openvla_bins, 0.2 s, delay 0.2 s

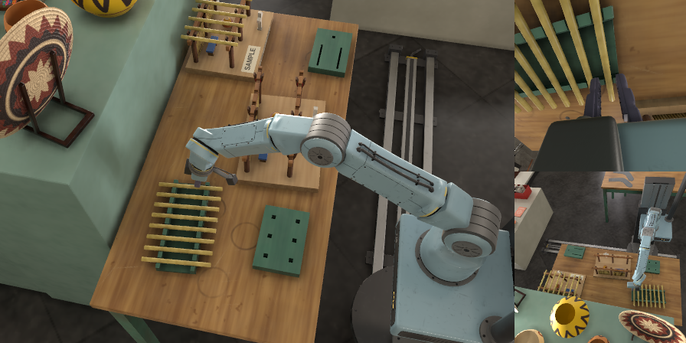R -171 31 1418, -21 50 84, 9 -85 52, 21. Base. Camera 1294, 0 -53 -85

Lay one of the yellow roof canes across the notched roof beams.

128 128 128 128 128 128 74 128 128 128
